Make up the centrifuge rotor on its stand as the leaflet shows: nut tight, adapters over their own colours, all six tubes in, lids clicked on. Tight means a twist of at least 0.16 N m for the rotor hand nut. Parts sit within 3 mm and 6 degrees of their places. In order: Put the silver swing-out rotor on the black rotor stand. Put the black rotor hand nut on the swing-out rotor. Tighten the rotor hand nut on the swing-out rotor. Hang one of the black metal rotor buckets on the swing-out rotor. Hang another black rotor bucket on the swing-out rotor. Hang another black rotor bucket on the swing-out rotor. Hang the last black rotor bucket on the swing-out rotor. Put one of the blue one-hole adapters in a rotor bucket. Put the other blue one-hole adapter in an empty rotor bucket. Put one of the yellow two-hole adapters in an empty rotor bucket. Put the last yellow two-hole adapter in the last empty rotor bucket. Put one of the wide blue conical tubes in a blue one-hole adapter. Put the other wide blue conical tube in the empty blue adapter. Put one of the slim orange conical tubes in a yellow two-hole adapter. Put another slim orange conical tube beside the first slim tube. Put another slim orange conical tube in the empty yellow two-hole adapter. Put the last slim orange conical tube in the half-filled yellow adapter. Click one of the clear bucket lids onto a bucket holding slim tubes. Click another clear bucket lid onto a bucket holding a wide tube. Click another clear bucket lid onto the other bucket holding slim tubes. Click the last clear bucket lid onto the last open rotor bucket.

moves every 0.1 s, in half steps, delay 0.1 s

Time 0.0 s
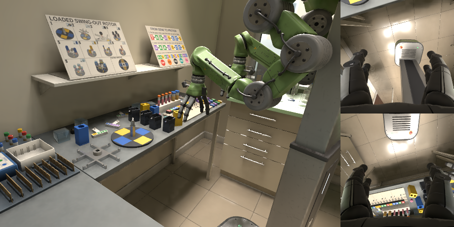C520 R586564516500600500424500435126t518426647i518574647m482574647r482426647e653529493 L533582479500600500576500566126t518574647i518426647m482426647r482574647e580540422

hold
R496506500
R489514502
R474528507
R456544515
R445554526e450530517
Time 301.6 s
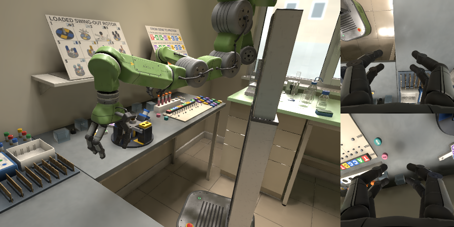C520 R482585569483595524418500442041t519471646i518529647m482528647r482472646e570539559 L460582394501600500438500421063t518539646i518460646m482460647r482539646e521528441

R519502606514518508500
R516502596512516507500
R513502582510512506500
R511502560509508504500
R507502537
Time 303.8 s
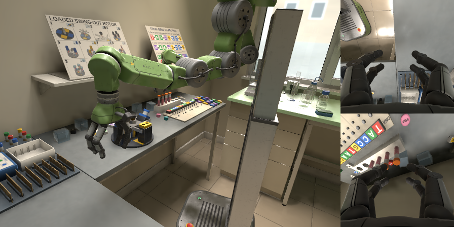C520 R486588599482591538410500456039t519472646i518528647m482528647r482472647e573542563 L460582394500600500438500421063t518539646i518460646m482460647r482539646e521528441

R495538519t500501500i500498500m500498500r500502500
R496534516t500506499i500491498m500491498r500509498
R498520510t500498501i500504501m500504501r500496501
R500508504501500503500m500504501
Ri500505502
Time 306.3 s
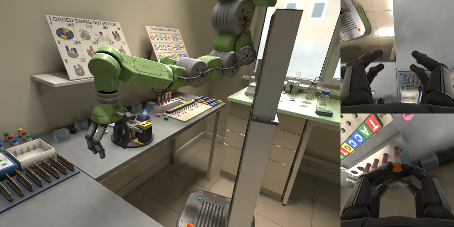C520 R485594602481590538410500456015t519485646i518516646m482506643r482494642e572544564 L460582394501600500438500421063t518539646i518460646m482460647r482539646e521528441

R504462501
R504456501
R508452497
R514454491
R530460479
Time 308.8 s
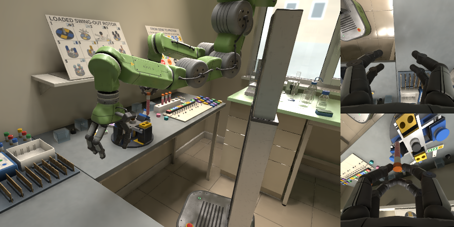C520 R475565499482590539410501457015t519485646i518517646m482506643r482493643e546515524 L460583394500600500438500421063t518539646i518460646m482460647r482539646e521529441

R489502429
R493510458
R498514482
R503512499
hold
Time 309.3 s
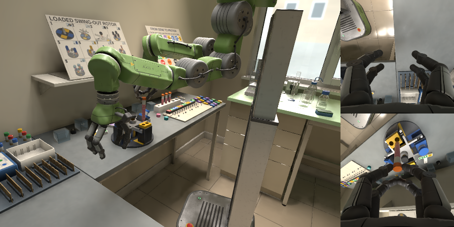C520 R473567488482590539410500457015t519485646i518517646m482506643r482493643e542511516 L460583394500600500438500421063t518539646i518460646m482460647r482539646e522528441

R503500503
R502498501
hold
hold
hold
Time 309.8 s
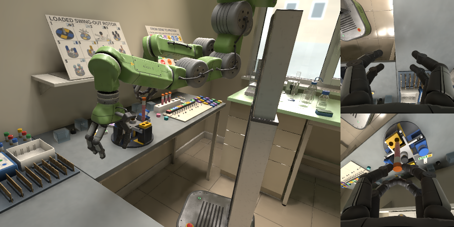C520 R473567488482591538410500457015t519485646i518517646m482506643r482493643e542512516 L460583394501600500438500421063t518539646i518460646m482460647r482539646e521528441

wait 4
R504498501
hold
hold
R504510501 Le499490497
R506524500502500501500
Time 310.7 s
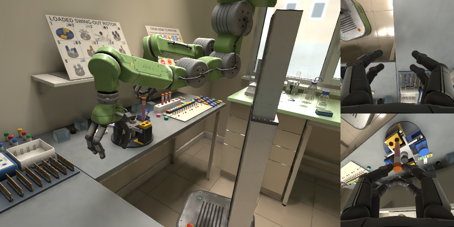C520 R473568488482591538410500457015t519485646i518517646m482506643r482493643e542512516 L460583394501600500438500421063t518539646i518460646m482460647r482539646e522528441

R506532500
R504538500
R502548501
R503562503
R503566503
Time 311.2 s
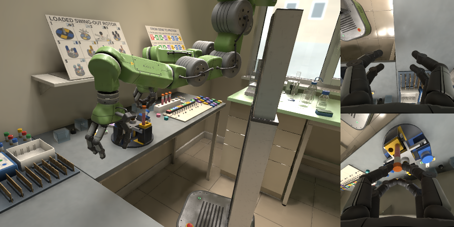C520 R473581488482590539410501457015t519485646i518517646m482506643r482493643e542516516 L460583394500600500438500421063t518539646i518460646m482460647r482539646e522527441

R504562501
R504546501i500489497r500502500
R504528501
R504512501
Rt500507497m500498500r500502499
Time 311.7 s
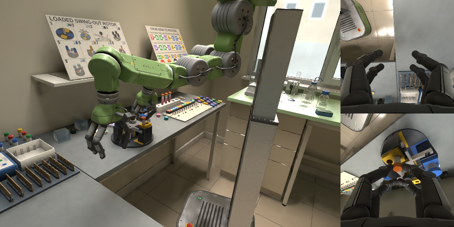C520 R473592488482590539410501457016t519485646i518517647m482506643r482493643e541520515 L460583394500600500438500421063t518539646i518460646m482460647r482539646e522527441

Ri500490496m500499500r500500499
Rt500506498i500491497m500500501r500499500
Ri501492497m500501500
Rt500504498i500494498
Rt500502500i500498500m500500499
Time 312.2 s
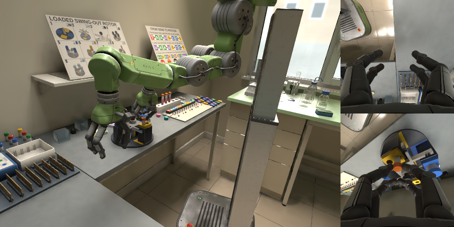C520 R473592488482590539410500457016t519485646i518517647m482507644r482492643e541520515 L460583394501600500438500421063t518539646i518460646m482460647r482539646e522527441

Rt500499500i500501500
Rt500499500i500501500m500501500r500499500
Rt500498500i500502500m500502501r500498500
Rt500498500i500502500m500503501r500497500
Rt500495500i500505500m500509501r500492501
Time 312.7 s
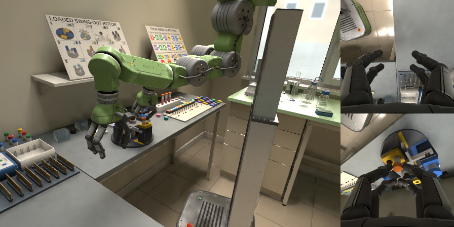C520 R473592488482590539410500457021t519482647i518520647m482509644r482490643e541520515 L460583394501600500438500421063t518539646i518460646m482460647r482539646e522527441

Rt500493500i500506499m500513502r500488502
Rm500513502r500488502
Rm500509502r500491502
Ri500501500m500505501
Rm500503501r500497501
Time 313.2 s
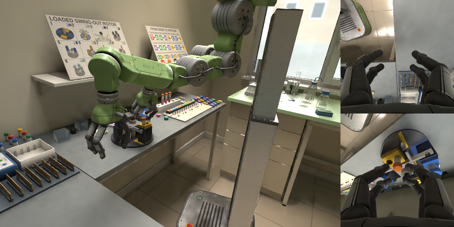C520 R473592488482590539410500457034t519476647i518525646m482524646r482476646e541520515 L460583394501600500438500421063t518539646i518460646m482460647r482539646e522527441

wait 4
R504496501
R503482503
R503464508498502499500
R505440526493510497500
R507424548487518495500
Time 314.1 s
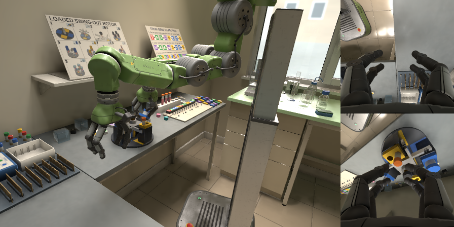C520 R474585490484591537409500460034t519475647i518525647m482524647r482476646e542518518 L460583394501600500438500421063t518539646i518460646m482460647r482539646e522527441

R509434576481526493500
R510454601475534492500
R514472613471538491500
R515484615471538493500
R518494612472536495500e529516580 Le499498497
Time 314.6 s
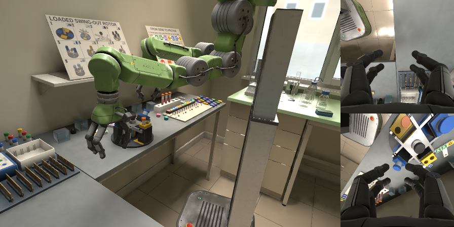C520 R476574515497598517401499488034t519475647i518525647m482525647r482475646e547518539 L460582394501600500438500421063t518539646i518460646m482460647r482539646e522527441

R522500614471534497500
R523504612473530498500
R525508613474530501500
R525512611473528502500
R528514610474528505500
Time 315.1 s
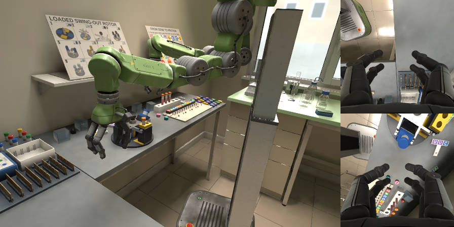C520 R482575544498600491401500517034t519475647i518525647m482525647r482475646e560522557 L460583394501600500438500421063t518539646i518460646m482460647r482539646e521527441

R528516610476528506500
R529516608476528506500
R531516609476530508500
R531516609475532509500
R531516609475534514500
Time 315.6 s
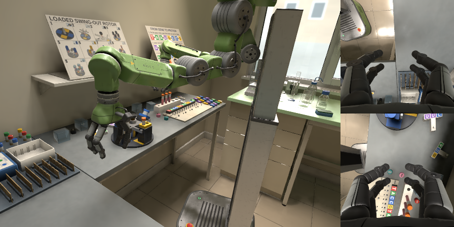C520 R489579572485594469410500543034t519475647i518525647m482525647r482476646e571526567 L460583394501600500438500421063t518539646i518460646m482460647r482539646e521527441

R533516607475534514500
R538514607477534515500
R540512606478536517500
R544512603482536519500
R549512601482536519500
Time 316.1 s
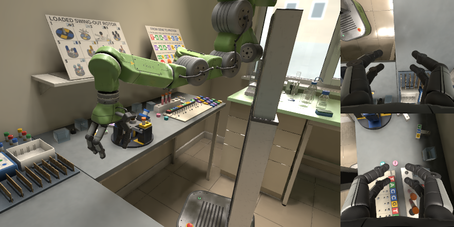C520 R498583601459581459429500570034t519475647i518525647m482525647r482475646e578529572 L460583394500600500438500421063t518539646i518460646m482460647r482539646e521527441

R549510599484534519500
R550510597486534520500
R547506589489530517500
R544506575492526516500
R531504553496518511500
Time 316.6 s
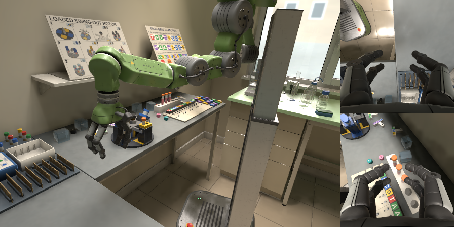C520 R510584625435567464452500588034t519475647i518525647m482525647r482476646e582532578 L460582394500600500438500421063t518539646i518460646m482460647r482539646e521527441

R520502531498512506500
R509500514499506502500
hold
hold
hold
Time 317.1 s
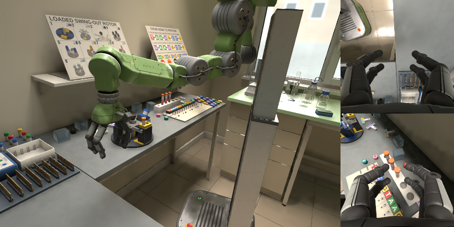C520 R512585629431564467457500590034t519475647i518525647m482525647r482475646e583532579 L460582394500600500438500421063t518539646i518460646m482460647r482539646e521527441

hold
hold
hold
R501500498
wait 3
R491510494499498502500
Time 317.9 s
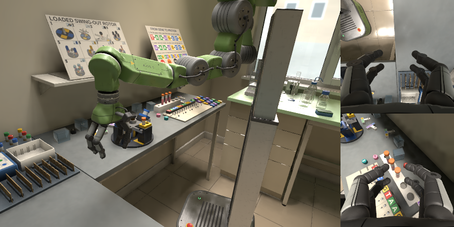C520 R512585629431565467457500590034t519475647i518525647m482525647r482475646e583532579 L460582394500600500438500421063t518539646i518460646m482460647r482539646e521527441

R478522489
R466534482
R460540480
R468532483
R481520488
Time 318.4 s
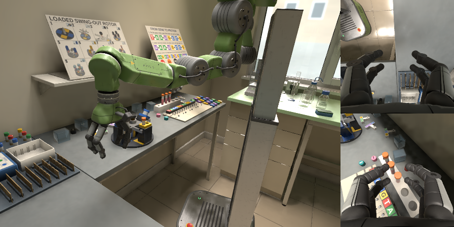C520 R504593625431564466456500590034t519475647i518525647m482525647r482476646e580536579 L460582394501600500438500421063t518539646i518460646m482460647r482539646e521527441

R491508494
hold
hold
R504500501
hold
hold
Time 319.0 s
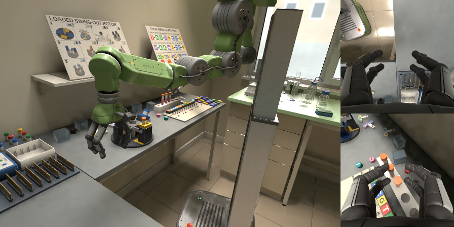C520 R502595624431564466456500590034t519475647i518525647m482525647r482475646e580537579 L460582394500600500438500421063t518539646i518460646m482460647r482539646e521527441

hold
Rt500505500i500495500m500495500r500505500
Ri500489500r500510500
Rt500505500i500490500m500495500r500505500
Rt500505500i500495500m500495500r500505500
Rt500505500i500497500m500495500r500503500
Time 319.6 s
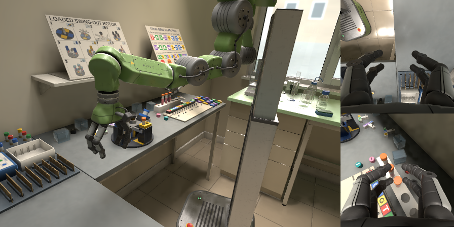C520 R502595624431564466456500590018t519481647i518516647m482519647r482482647e580537579 L460582394500600500438500421063t518539646i518460646m482460647r482539646e521527441

Rt500502499i500496499m500496499r500504499
Rt500505497i500490496m500491496r500510496
Rt500509496i500484493m500484493r500517493
Rt500511496i500483493m500481492r500520492
Ri500489495
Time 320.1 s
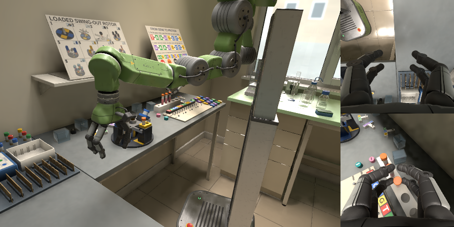C520 R502595624431564466456500590000t519491643i518503642m482516646r482485646e580537579 L460582394500600500438500421063t518539646i518460646m482460647r482539646e521527441

Rt500502499i500497499m500486495r500515494
R502498501t500494503i500512505m500498501r500500501
hold
hold
R503492499m500496500r500502500
R503478499r500503499
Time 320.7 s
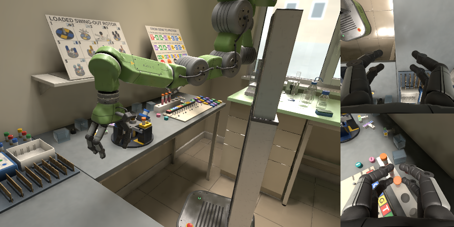C520 R502594624431564466456500590012t519485646i518514646m482517647r482483648e580536579 L460582394500600500438500421063t518539646i518460646m482460647r482539646e521527441

R503464499m500495499r500504499
R503454497500498500500
R505450493500496500500m500495498r500505498
R506450490500494500500m500495498r500506498
R509450478497488501500m500495498e503496493 Le500498500
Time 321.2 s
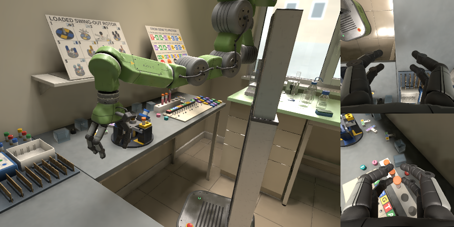C520 R503584623432564466455500589013t519485646i518514647m482516648r482483648e581532577 L460582394500600500438500421063t518539646i518460646m482460647r482539646e521527441

R516448455497478501500r500506498e504508489 Le500496500
R514454430500468500500m500494498r500507498
R503466411500460500500r500507497
R488474399498458499500r500508497
R479478395498458499500m500493497
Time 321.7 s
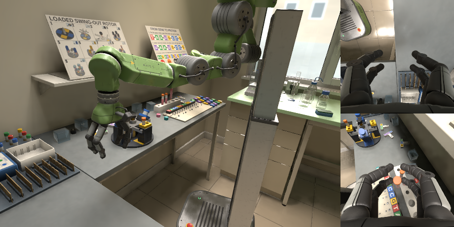C520 R504572606443564449434500575013t519485646i518515647m482516647r482483647e582531572 L460582394500600500438500421063t518539646i518460646m482460647r482539646e521526441

R472480397497458501500r500508497
R466480399497458501500
R466480399497460501500r500509497
R467482397499464502500m500492497
R468484395499470502500
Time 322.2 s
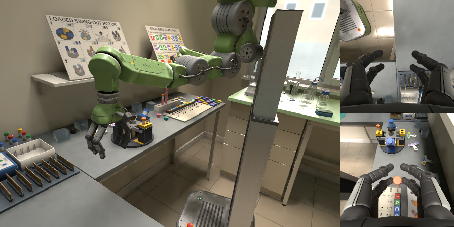C520 R496567578465564432411500546013t519485646i518515647m482516647r482484647e577528570 L460583394501600500438500421063t518539646i518460646m482460647r482539646e521526441

R468484395498476499500r500509497
R471486394498484499500m500491497r500510497
R475490394497490501500
R479492393
R482494392499504502500
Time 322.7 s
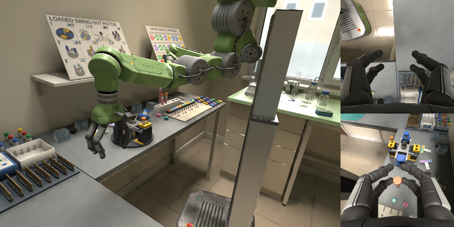C520 R488564549477564427405500531013t519485646i518515647m482516647r482484647e574528566 L460583394501600500438500421063t518539646i518460646m482460647r482539646e521526441

R483496390499510502500m500490497r500511496
R485498391497514501500
R486500392497518501500
R486504392500518500500
R484506393499518502500m500489497
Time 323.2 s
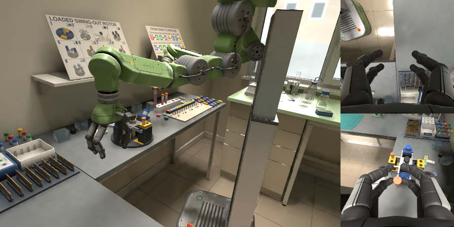C520 R483563520469564430409500541013t519485646i518515647m482516647r482484647e579531560 L460583394501600500438500421063t518539646i518460646m482460647r482539646e521526441

R485508391499520502500r500512496
R486508398497520501500m500489496
R486508409497516501500
R492508428499512502500m500488496
R495504453m500488496r500513495
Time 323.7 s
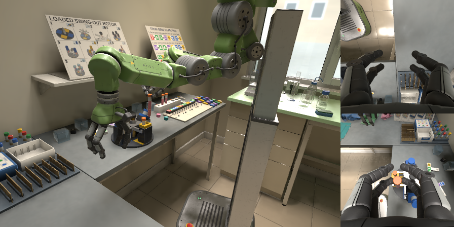C520 R478566493459564436416501554013t519485646i518515647m482516647r482484647e577532556 L460583394501600500438500421063t518539646i518460646m482460647r482539646e521526441

R499504474
R501500492499502502500
Rm500488495
Rr500514495
Rm500487495
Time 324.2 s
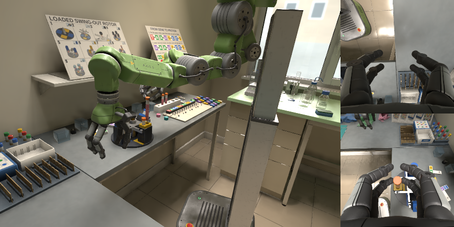C520 R477566489456564437418500557013t519485646i518515647m482516647r482484647e577533555 L460583394501600500438500421063t518539646i518460646m482460647r482539646e522526441

hold
Rr500514494
hold
Rm500487495r500515494
hold
Rm500486495
hold
Rr500515494
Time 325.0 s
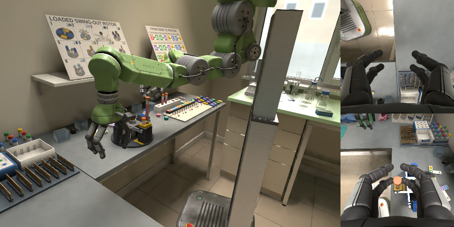C520 R477566489456564437418500557013t519485646i518515647m482516647r482484647e577533555 L460583394501600500438500421063t518539646i518460646m482460647r482539646e521526441

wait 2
R503510503499500497500m500485494r500516494
R505524504
R503532503
R503538503
R502550501
